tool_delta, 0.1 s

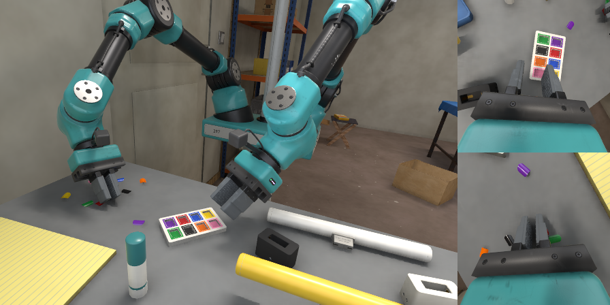R -234 310 492, 47 76 -44, -63 -7 -78, 11. L 17 268 423, -64 68 -35, -47 1 88, 34. Camera 332, 3 36 93, 100 -8 0

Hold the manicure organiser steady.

R501501499495502505499 L500500500
